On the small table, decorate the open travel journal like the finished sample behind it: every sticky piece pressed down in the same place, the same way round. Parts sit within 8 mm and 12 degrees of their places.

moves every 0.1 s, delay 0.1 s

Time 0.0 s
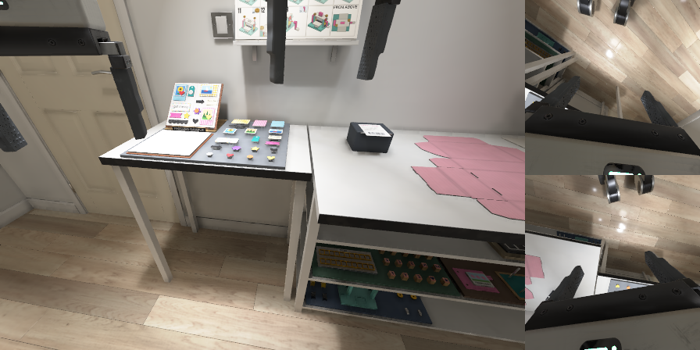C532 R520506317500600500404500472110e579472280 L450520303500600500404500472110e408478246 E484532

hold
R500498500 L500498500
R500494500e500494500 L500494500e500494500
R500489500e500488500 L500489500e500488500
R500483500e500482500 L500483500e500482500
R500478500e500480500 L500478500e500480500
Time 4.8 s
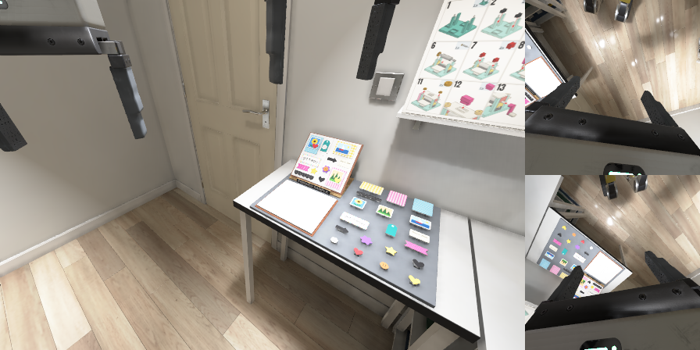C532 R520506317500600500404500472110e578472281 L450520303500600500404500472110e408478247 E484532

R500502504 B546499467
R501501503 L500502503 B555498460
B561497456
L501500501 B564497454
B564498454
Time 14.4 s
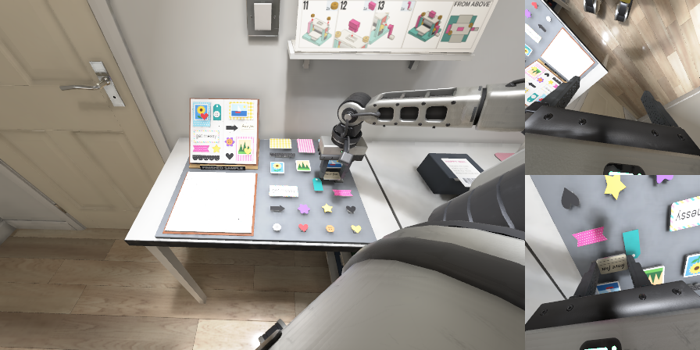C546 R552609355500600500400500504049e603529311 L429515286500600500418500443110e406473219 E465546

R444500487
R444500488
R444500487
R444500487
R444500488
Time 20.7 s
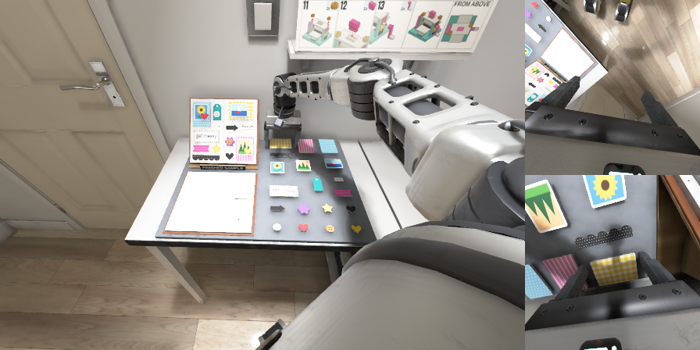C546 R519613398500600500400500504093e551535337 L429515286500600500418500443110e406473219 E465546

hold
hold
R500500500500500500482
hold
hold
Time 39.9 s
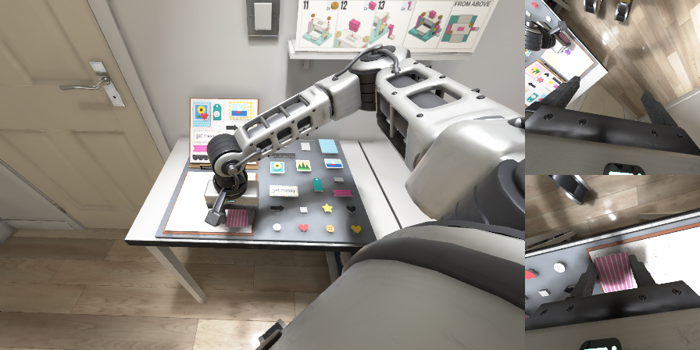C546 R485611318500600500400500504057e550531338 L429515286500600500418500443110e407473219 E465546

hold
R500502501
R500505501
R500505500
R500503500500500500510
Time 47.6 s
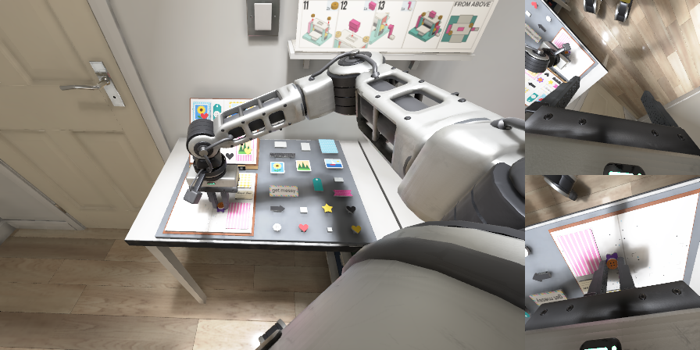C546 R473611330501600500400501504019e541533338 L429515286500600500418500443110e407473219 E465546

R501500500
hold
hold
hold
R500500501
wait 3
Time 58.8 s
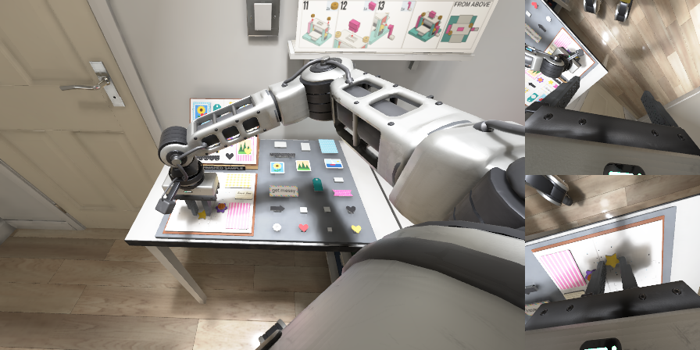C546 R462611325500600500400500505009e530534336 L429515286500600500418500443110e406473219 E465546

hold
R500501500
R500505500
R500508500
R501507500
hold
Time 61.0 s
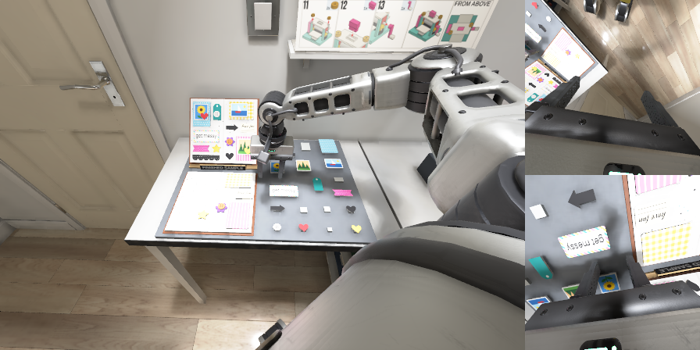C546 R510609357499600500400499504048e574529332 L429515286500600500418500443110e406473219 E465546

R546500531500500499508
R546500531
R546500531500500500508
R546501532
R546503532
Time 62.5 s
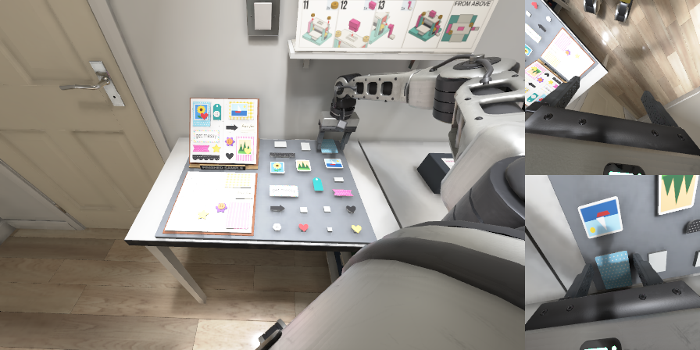C546 R563611392500600500400500504071e583532328 L429515286500600500418500443110e407473219 E465546

R500507500
R500503500
hold
hold
R500500500500501500482
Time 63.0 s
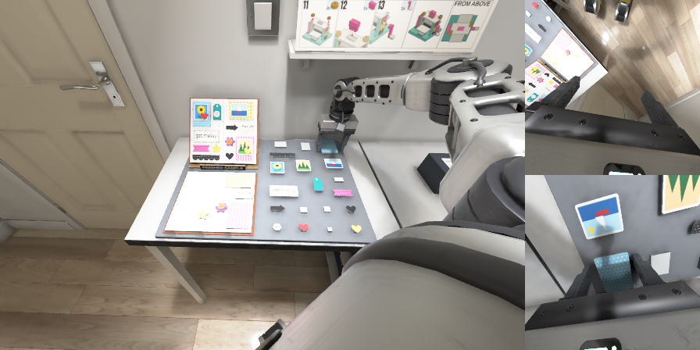C546 R563614393500600500400500504071e582533328 L429515286500600500418500443110e406473219 E465546

hold
R500500500500500500500
hold
hold
R500500500500500500494
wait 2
R500495500
R498490498
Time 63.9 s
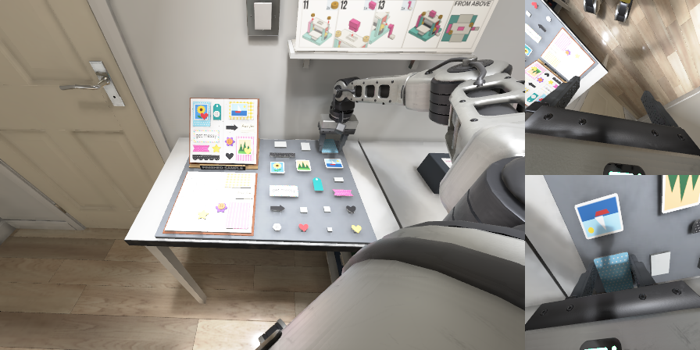C546 R563614393500600500400500504057e582533328 L429515286500600500418500443110e406473219 E465546

R490489491
R481491482
R471495472
R464498466
R461498463
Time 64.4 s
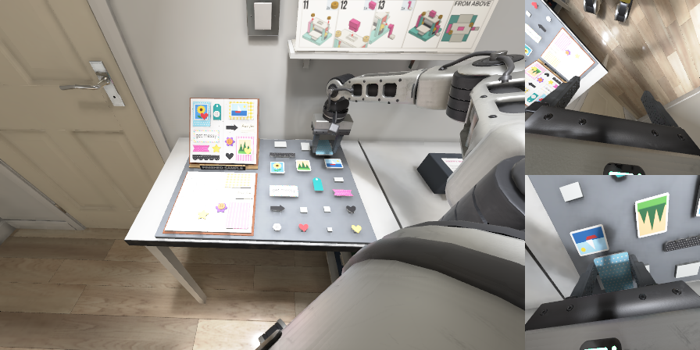C546 R553609384500600500400500504057e587530325 L429515286500600500418500443110e406473219 E465546

R460497463
R460498462
R460500462e494497505
R460501463
R460500463
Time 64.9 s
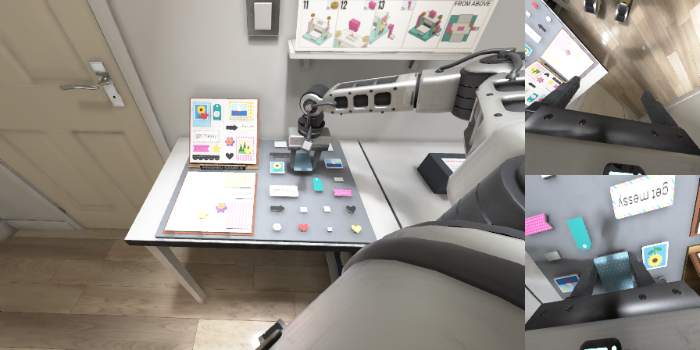C546 R532609364500600500400500504057e588529325 L429515286500600500418500443110e406473219 E465546

R460500464
R458500467
R453500475
R449500483e459500518
R447500492e453500517
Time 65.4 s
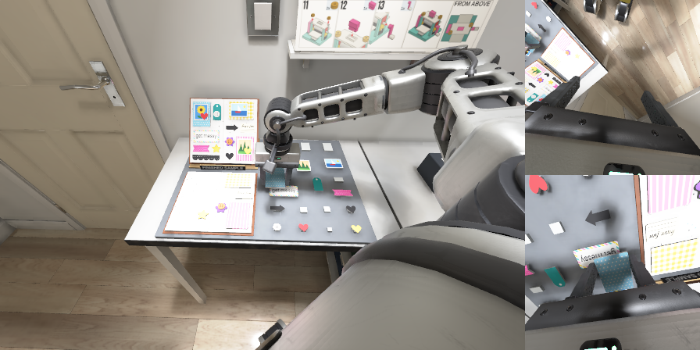C546 R508609348500600500400500504057e577530331 L429515286500600500418500443110e406473219 E465546

R447500498e450501514
R446500500
R445499501
R446500501
R446500501
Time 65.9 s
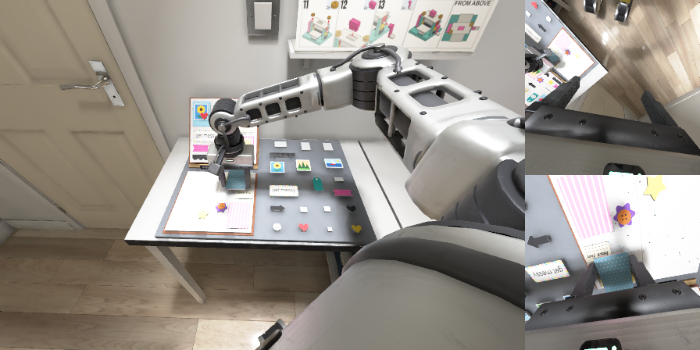C546 R480608347500600500400500504057e550531338 L429514286500600500418500443110e407473219 E465546

R446500501
R447500501
R455504500
R466506501
R482505501
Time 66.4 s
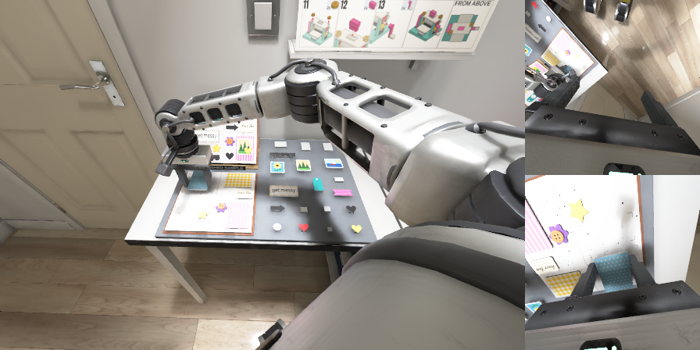C546 R453609347501600500400501504057e523535334 L429514286500600500418500443110e407473219 E465546

hold
R500500501
R500500500500501500500
R500500500
R500500500500500500500
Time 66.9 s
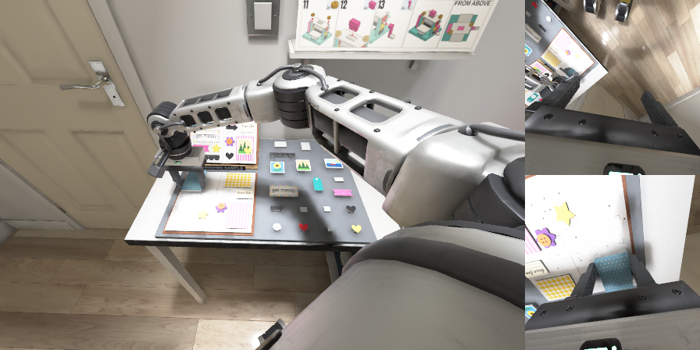C546 R450610347500600500400500505057e518536332 L429514286500600500418500443110e407473219 E465546

hold
R500504501
R500509502
R500508501
R500504500500500500510
R500501500500500500506
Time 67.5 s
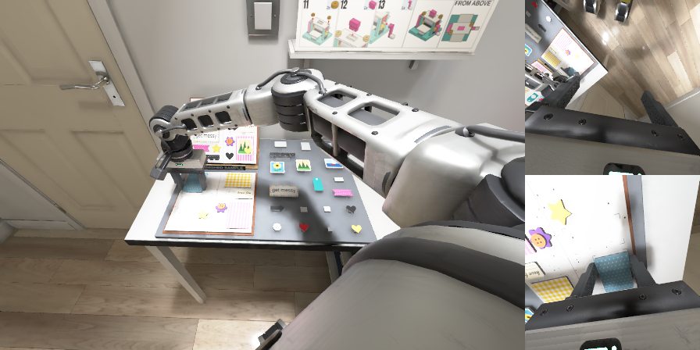C546 R450613348500600500400500505058e518537332 L429514286500600500418500443110e407473219 E465546

hold
hold
hold
R500496499
R500493501
R501494511
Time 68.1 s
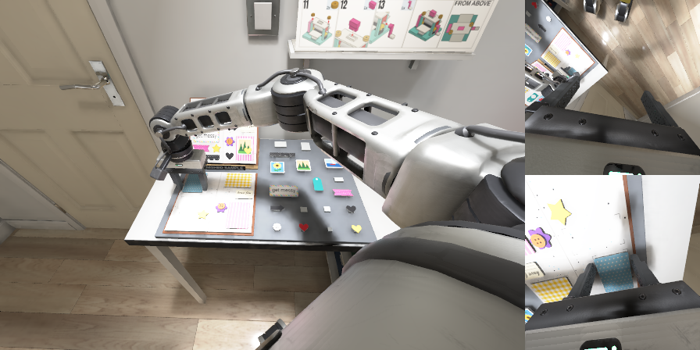C546 R450613348500600500400500505063e518537332 L429514286500600500418500443110e407473219 E465546

R501498519
R501500514
hold
R500500501
R500500501500500500461
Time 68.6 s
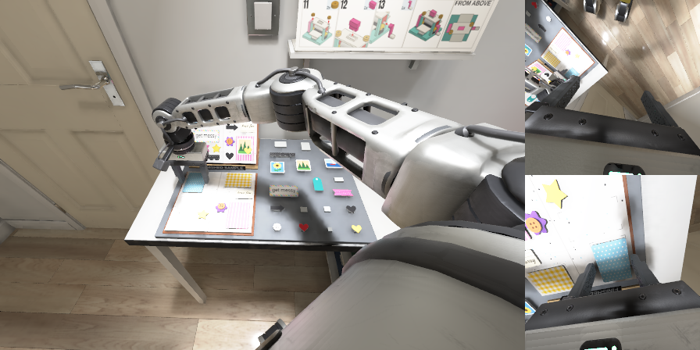C546 R451611353500600500400500505063e517537332 L429514286500600500418500443110e407473219 E465546

hold
hold
hold
R500501499
R500505500
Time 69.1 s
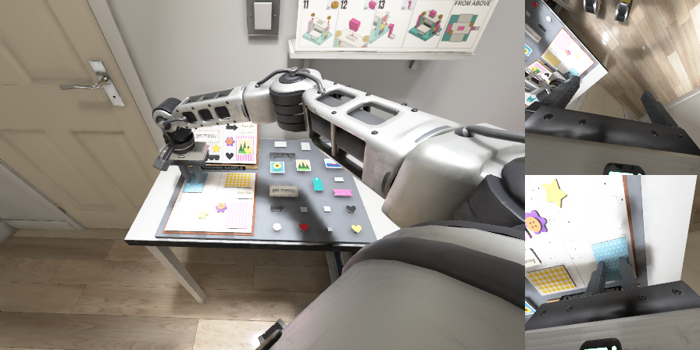C546 R451611353500600500400500505024e517537332 L429514286500600500418500443110e407473219 E465546

R500509500
R500507500
hold
hold
R500499500
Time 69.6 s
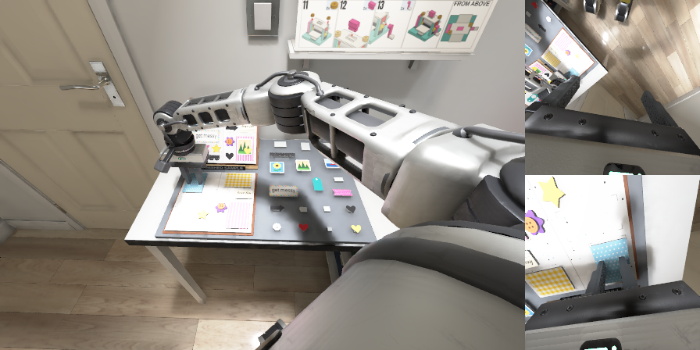C546 R451612354500600500400500505024e516538332 L429514286500600500418500443110e406473219 E465546

R502493499500501500500
R512489497500507500500
R525488495500513500503
R539493492500517500500
R548498490500519500500e551488512
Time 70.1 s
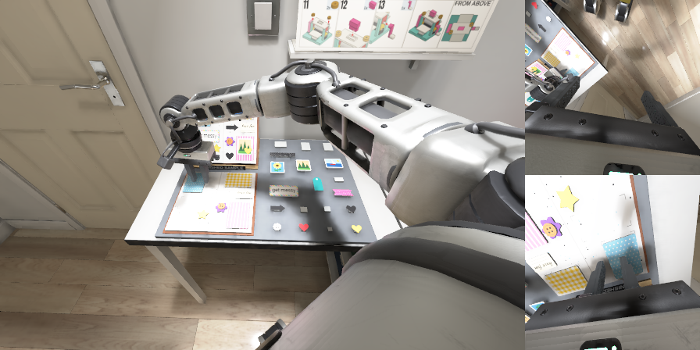C546 R458608352500600500401500517027e523535334 L429514286500600500418500443110e407473219 E465546

R552500489500520500500
R552500489500520500500
R552501488499520500500
R551500489499520500503
R552500489499520499500
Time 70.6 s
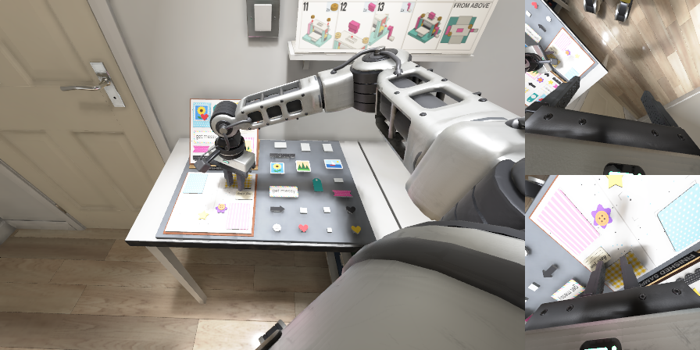C546 R485609346499600500414499552027e551532338 L429515286500600500418500443110e406473219 E465546

R552500489500520499500
R551500489500520500500
R551500489500520500503
R552501488499519499500
R552501489499519499500
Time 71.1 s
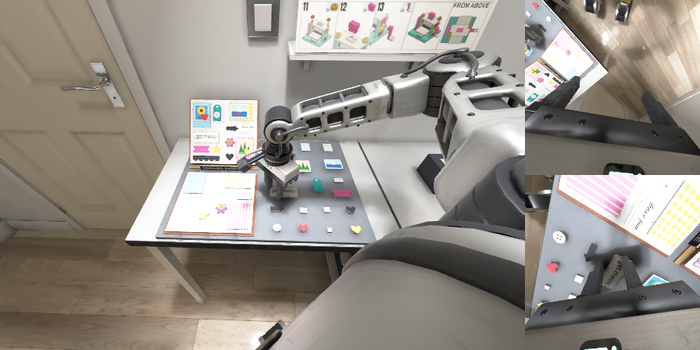C546 R513609340499600501439499579033e578531331 L429515286500600500418500443110e406473219 E465546

R552500489500520500500
R552500489500520500503
R552500488500520500500
R552500489500520499500e538499454
R552500489499520499500e534500450
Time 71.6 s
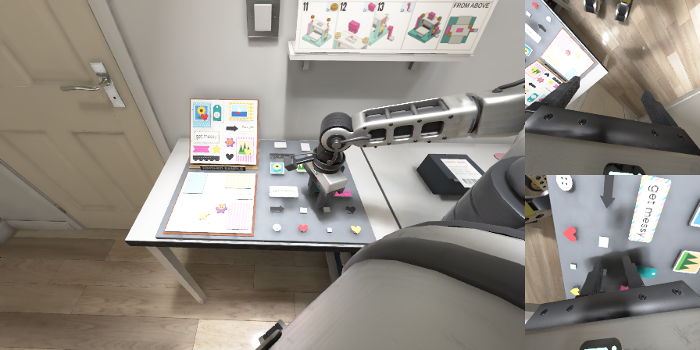C546 R540609333499600501471499596036e602530312 L429515286500600500418500443110e406473219 E465546

R550501490499519500500e529501450
R542505491500518500500e520499459
R533509493500515499500e512499471
R518508496500509499500
R506503499
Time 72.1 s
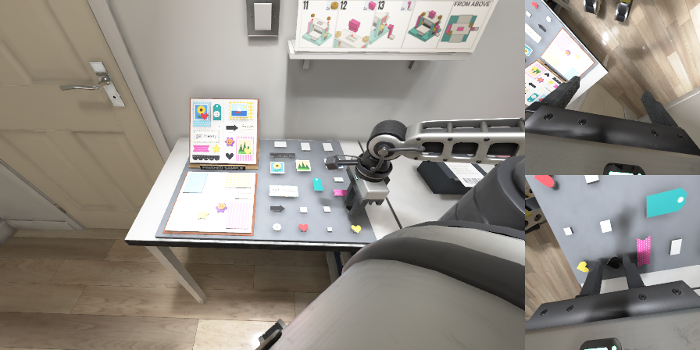C546 R562611328500600500503500600036e615529289 L429515286500600500418500443110e406473219 E465546

hold
hold
R500505501
R501508501
R501507501
hold
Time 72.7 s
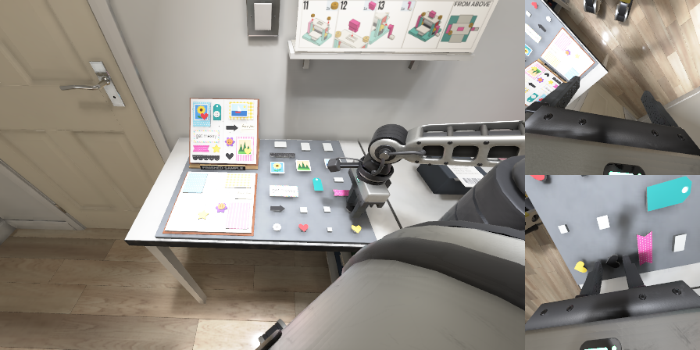C546 R563613328500600500504500600036e616529289 L429515286500600500418500443110e406473219 E465546

R500501500
hold
R500500500500500500482
hold
hold
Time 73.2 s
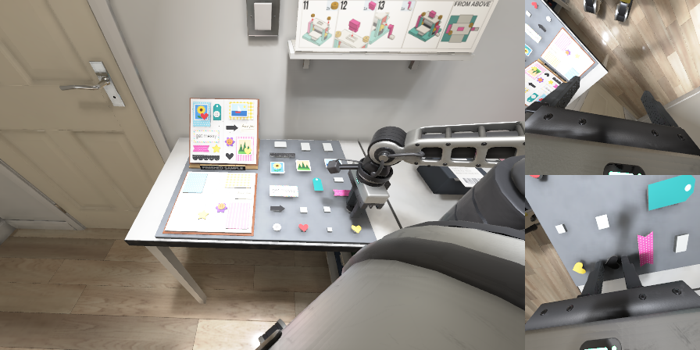C546 R563614328500600500504500600022e615529289 L429515286500600500418500443110e406473219 E465546

hold
hold
R500500500500500500494
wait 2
R500495500
R498490500
R487487498
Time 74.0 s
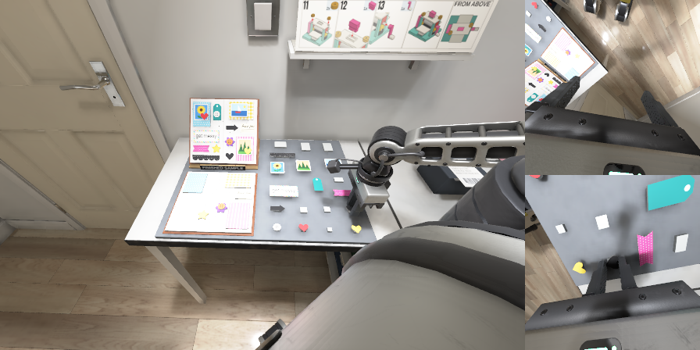C546 R563613329500600500504500600022e616529289 L429515286500600500418500443110e406473219 E465546

R475489497
R461493496
R452498494
R448500494
R448500493
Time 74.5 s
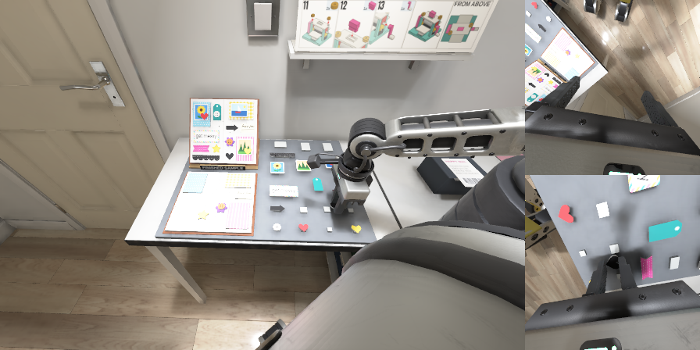C546 R548609327500600500504500600022e610529300 L429515286500600500418500443110e406473219 E465546

R448500493
R448500494
R449500494e453500539
R448500493e450498535
R448500494e445499530
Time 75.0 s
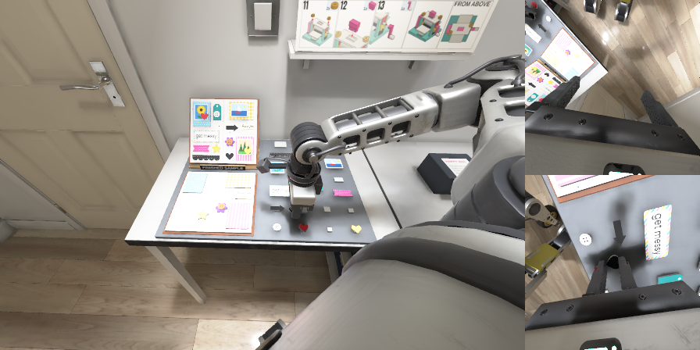C546 R520609324501600500504500600022e588530324 L429515286500600500418500443110e406473219 E465546

R448500494
R448499494
R448500493
R448500493500501501500
R450500494
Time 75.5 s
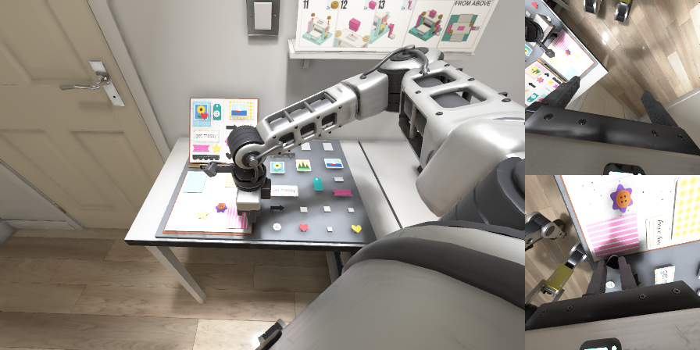C546 R492608321501600500504500600022e559531337 L429514286500600500418500443110e407473219 E465546

R458503495
R467507496
R482506498
hold
R500500500
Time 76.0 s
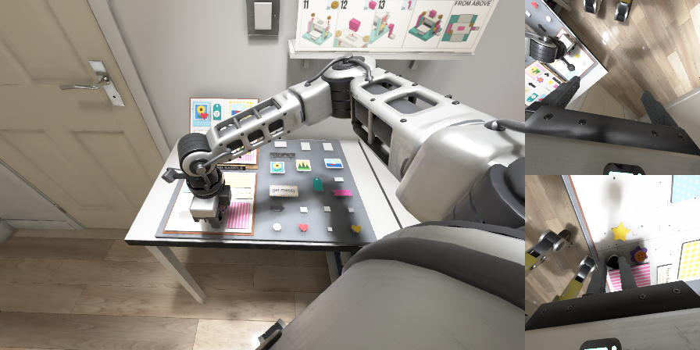C546 R473610318500600500505500600022e539534337 L429515286500600500418500443110e407473219 E465546

hold
hold
R501504500500501500500e499498500
R501508500500502500500
R501507501
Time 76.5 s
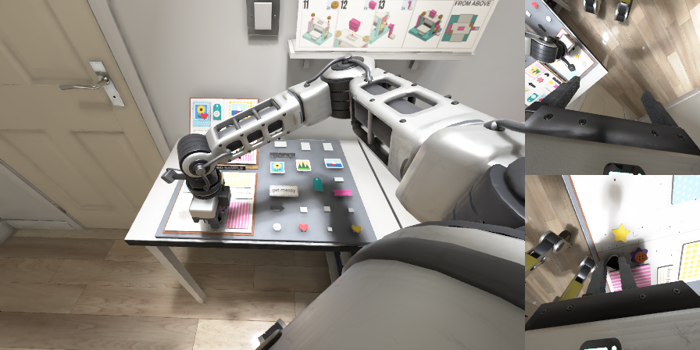C546 R473611318500600500505500600022e539534337 L429515286500600500418500443110e407473219 E465546

R500504500500500500510
R500502500500500500506
R500500500
R500496500
R500493500
